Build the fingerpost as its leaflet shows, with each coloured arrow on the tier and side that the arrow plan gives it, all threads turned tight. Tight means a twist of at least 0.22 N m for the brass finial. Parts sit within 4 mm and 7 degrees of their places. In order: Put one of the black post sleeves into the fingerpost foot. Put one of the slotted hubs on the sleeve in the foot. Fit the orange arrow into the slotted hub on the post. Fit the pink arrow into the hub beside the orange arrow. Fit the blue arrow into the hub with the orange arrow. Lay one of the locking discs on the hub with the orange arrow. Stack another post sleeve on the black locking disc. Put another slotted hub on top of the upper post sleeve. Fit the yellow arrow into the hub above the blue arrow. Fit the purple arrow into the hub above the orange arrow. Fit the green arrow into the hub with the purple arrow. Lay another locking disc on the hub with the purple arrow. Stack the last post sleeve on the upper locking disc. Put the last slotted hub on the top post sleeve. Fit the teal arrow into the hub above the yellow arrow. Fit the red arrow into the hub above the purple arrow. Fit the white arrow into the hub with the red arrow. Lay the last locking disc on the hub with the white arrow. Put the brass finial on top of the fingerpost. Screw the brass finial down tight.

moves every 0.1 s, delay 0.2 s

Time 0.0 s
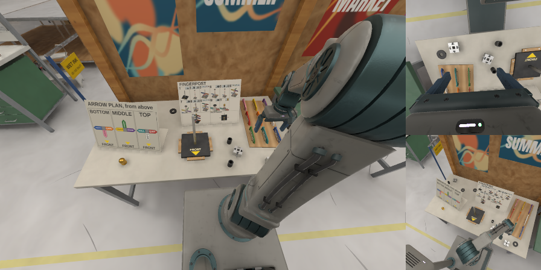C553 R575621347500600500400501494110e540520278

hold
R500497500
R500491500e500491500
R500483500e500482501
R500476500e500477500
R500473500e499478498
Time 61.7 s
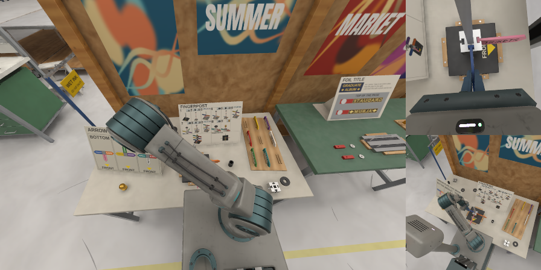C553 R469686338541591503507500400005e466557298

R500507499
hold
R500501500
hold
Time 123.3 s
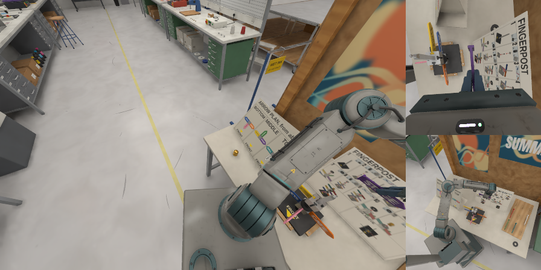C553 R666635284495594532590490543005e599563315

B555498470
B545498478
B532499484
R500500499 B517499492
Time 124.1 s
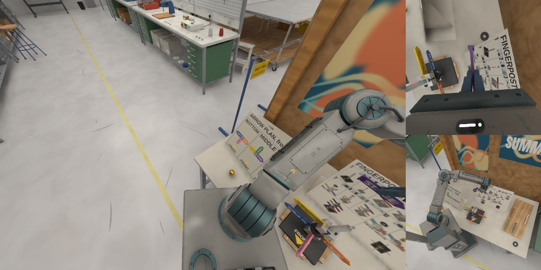C553 R666635284495595532590490543005e599563315

hold
hold
R492506481500499500500 B500500500
R483513462500497499500
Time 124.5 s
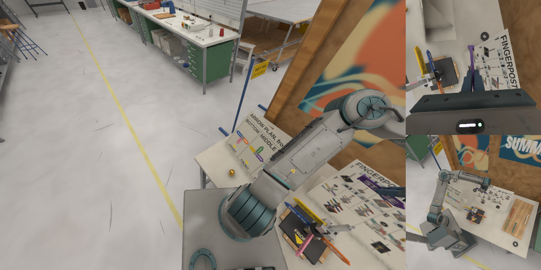C553 R666635284495594532590490543005e599563315

R477518447500495498500e512500483
R475520442499493498500e515503480
R473521441499493499500e517504476
R473521440499492499500e518503472
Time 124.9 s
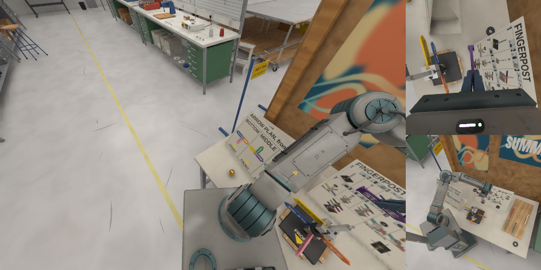C553 R660640271495594532588489547005e601563311

R472522441499492498500e519505469
R471523447499493498500e517506470
R471524467499496499500e510505483
R473521489e503503497
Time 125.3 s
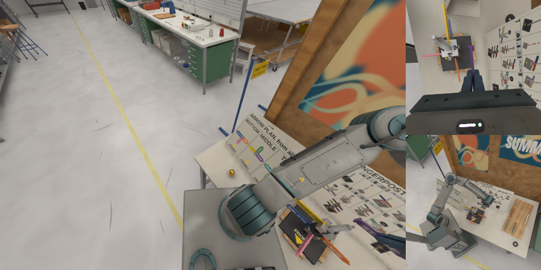C553 R650648249494595531582487555005e609564299

R482513501
R493505502
hold
hold
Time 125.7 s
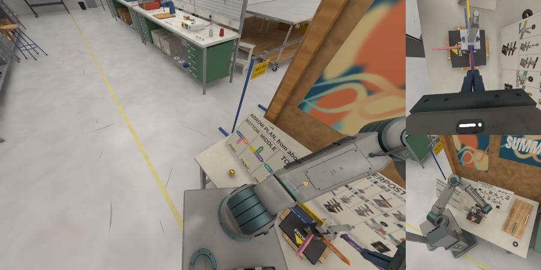C553 R638657238494595530579486559005e612566294

hold
hold
hold
hold
hold
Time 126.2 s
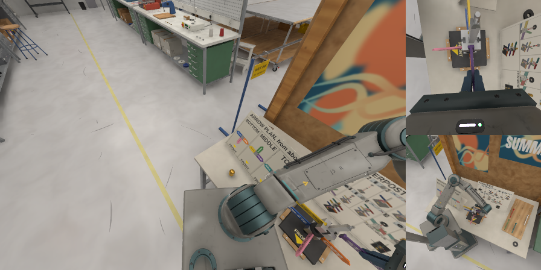C553 R638657238494595530579486559005e611566295

R499501502
R499503505
R499503505
R499503503
R499503501
R499503500
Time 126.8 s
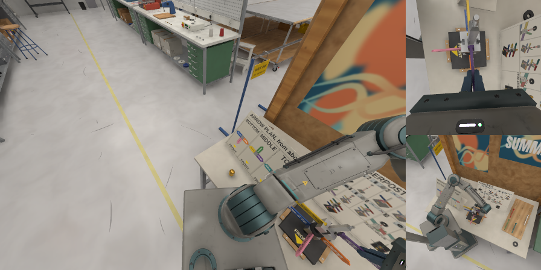C553 R638658240494595530579486559005e611566296

R497502500
R496501500
R496501500
hold
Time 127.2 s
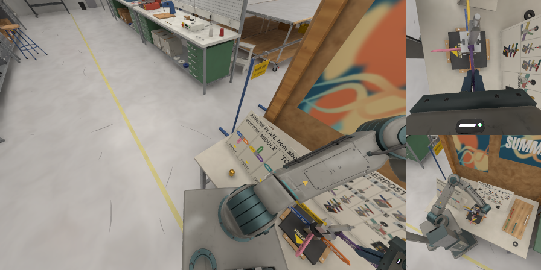C553 R637660240494595530579486559005e611566296

R500502499500499501500
R501503499500499502500
R502505499500500504500
R502506500500500505500
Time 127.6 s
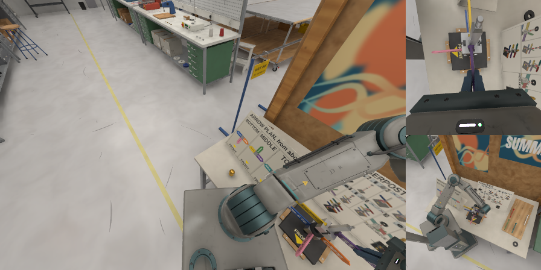C553 R637660240494595531579486559005e611566295

hold
R500501500499500502500
hold
R500500500500500500500
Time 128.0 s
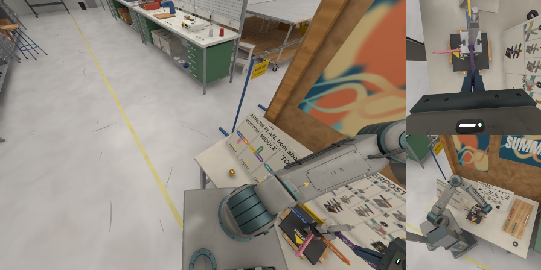C553 R637662240488594531580490559005e613569295

hold
R501503500501500505500
R502507500502500509500
R502511499502500509500
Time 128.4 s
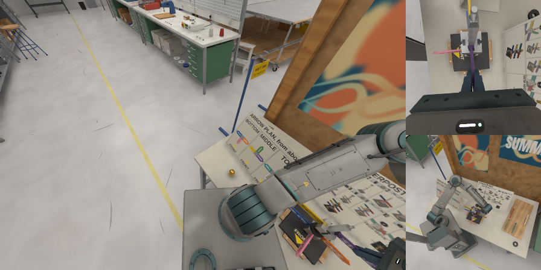C553 R637662240488594531580491559005e613569295

R501511500501500506500e509516497
R500511500500500503500e507514499
R500511500
R500509499
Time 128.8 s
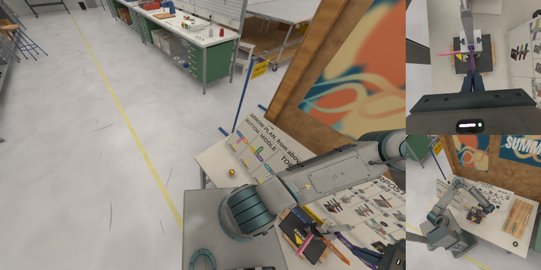C553 R638665240477592533581499559005e617575293

R500506500
R500504500
hold
hold
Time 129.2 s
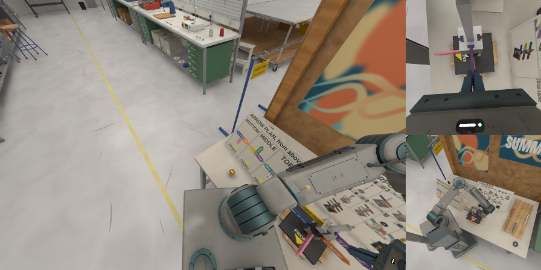C553 R638669240476591533581500559005e619578292

R500500500500500500525
hold
hold
hold
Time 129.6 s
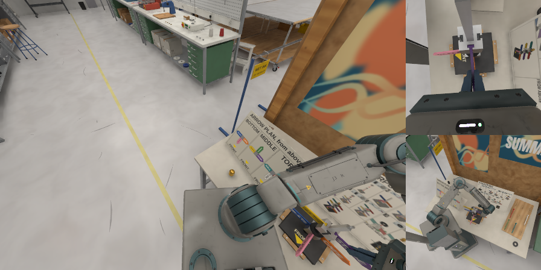C553 R638670240476591533581500559005e619578292

hold
hold
R505483493
R511468484500502500500
R521474471500511500500e506498474
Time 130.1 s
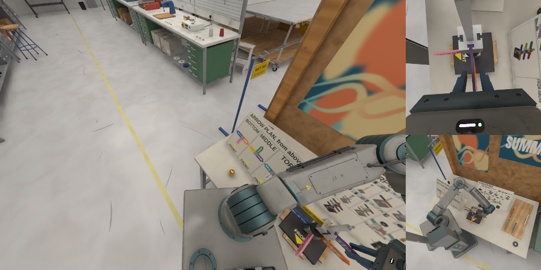C553 R638669240476591533581500559030e619578292

R529492462500521500500e514513462
R532508460500528500500e516520457
R530515462500532500500e513520459
R528518465500534499500e510519463
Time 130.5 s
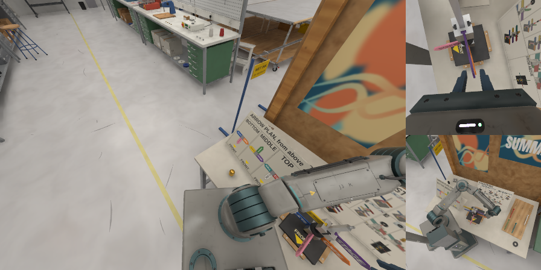C553 R648661227483591537591500542030e621578282

R529518465500535499500e508519465
R529519464500535499500e506519467
R528519464500534499500e504518469
R528519464500534499500e503519472
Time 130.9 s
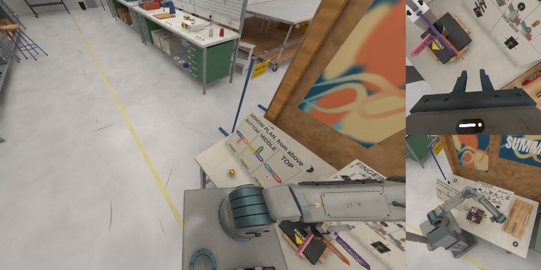C553 R660668212502591541600501494030e625586266

R528519463499535499500
R528520462499535500500
R528520462500534499500
R529524461500533499500
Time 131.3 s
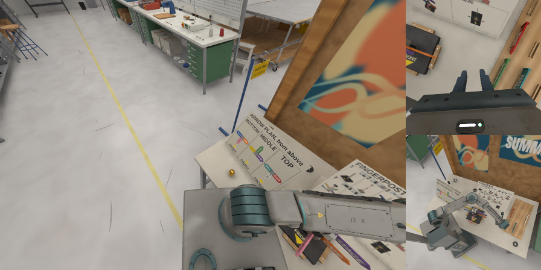C553 R671676197521591535585500448030e627594254

R527528462499531499500
R520533472499521499500e500531481
R512533483499510499500
R505523493
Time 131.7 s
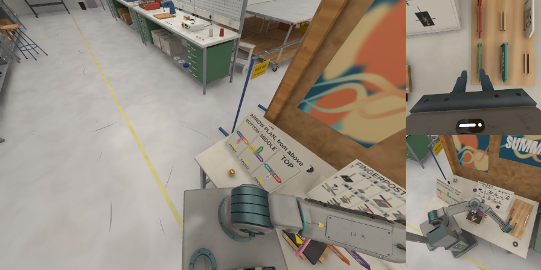C553 R683686181534591523555501416030e626602243

R502509498
hold
R500500501
hold
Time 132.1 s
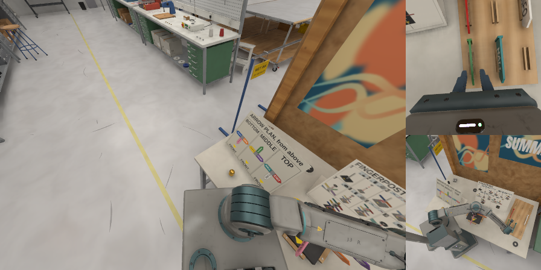C553 R685694178535591521551500414030e626611239

hold
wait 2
R508509507
R516519514500499500500
R516524514
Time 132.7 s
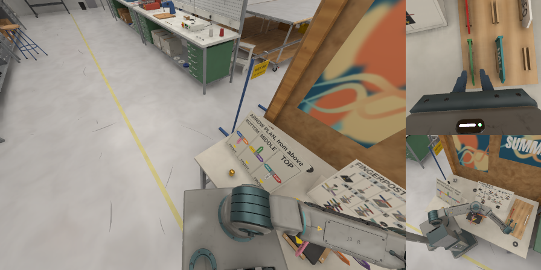C553 R685694178535591520551500414030e626610239

R511521508
R505512503
hold
hold
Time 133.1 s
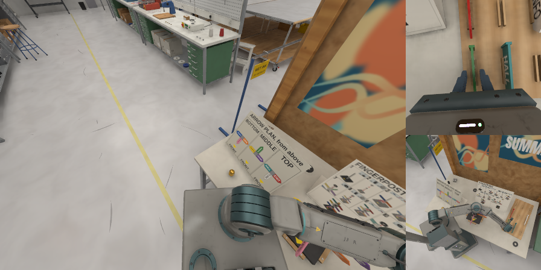C553 R690702183535591521552500414030e626616239

R500500500500500500470
hold
hold
hold
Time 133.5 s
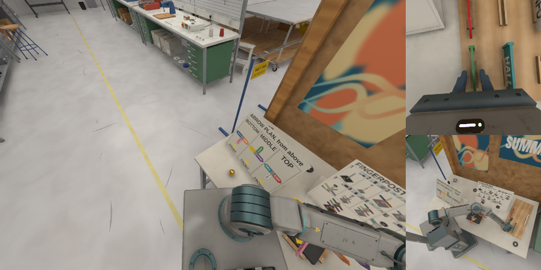C553 R691703183535591521552500414030e626617239

hold
hold
R499480501
R498461504500499500500e504476510
R493452518500490501500e504469521
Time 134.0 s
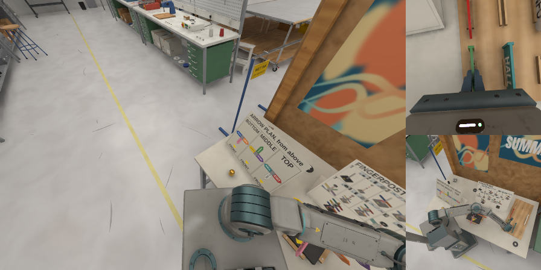C553 R691703183535591521552500414005e626617239

R486459531500480502500e504471524
R484469537501472502500e502476521
R483480535501467502500e501487515
R483487533500465503500
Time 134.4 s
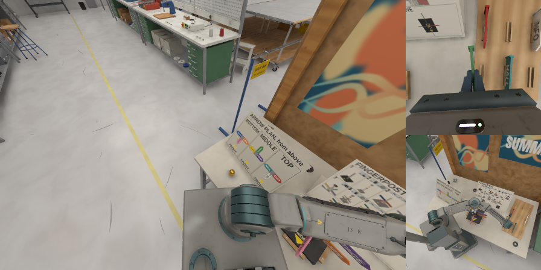C553 R687685192530592526567500425005e627605247

R483489532500464503500
R483489532499464503500
R483489531499465502500
R483490531499465502500e502496524
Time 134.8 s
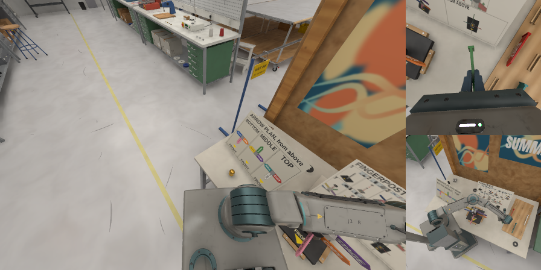C553 R680679205511592536594502466005e628600254

R483489530499464502500e501497528
R483489530498464502500
R484489529498465502500
R484489528498465502500
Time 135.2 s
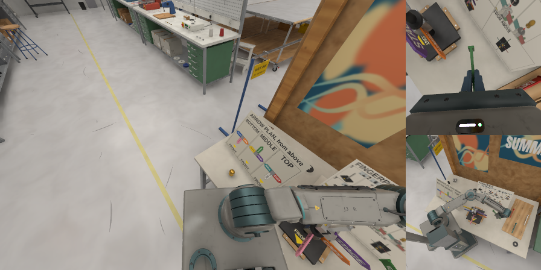C553 R673675218490593535599504516005e628598264

R485489528498465501500e495492537
R486489528498465501500e492491540
R486489528498466501500e489490541
R486489527498466500500e486488542
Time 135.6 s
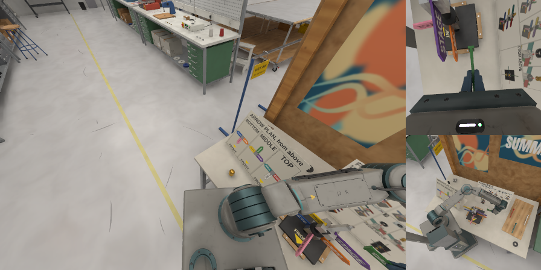C553 R667670230474594522578507562005e627593279

R486489527498465500500e483486543
R486488527498465500500e480485542
R488488526498465499500e477483541
R488489526498466499500e473482540
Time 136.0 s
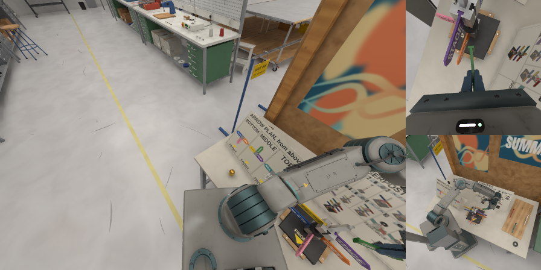C553 R661666242467594504538509592005e621588297

R488488527498466499500e470481539
R488489528498466499500e468481536
R489489529498466499500e464478534
R486487534499466498500e458475533
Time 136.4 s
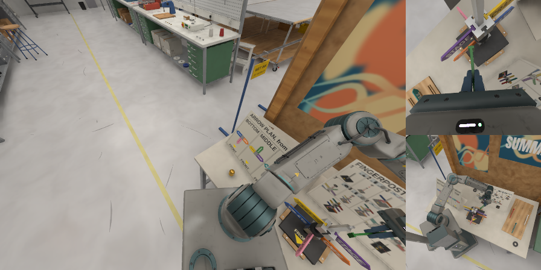C553 R656661253472595486490511599005e610581313

R481486536499469498500
R473493526499480499500
R471501511500491500500
R481504501
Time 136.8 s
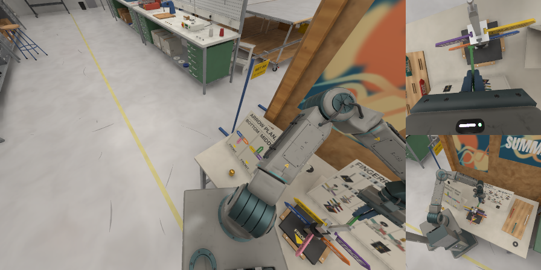C553 R649656267484595474447514584005e594570327

R493502500
hold
hold
hold
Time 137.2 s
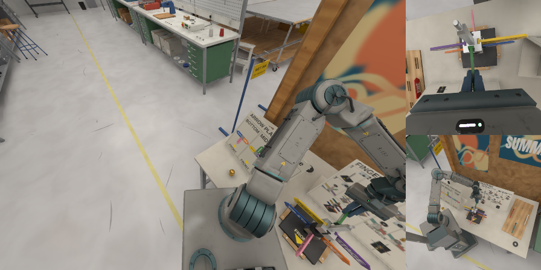C553 R643657268485595474443514581005e586566330

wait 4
R500501499
R500503498
R499504498
R498504499
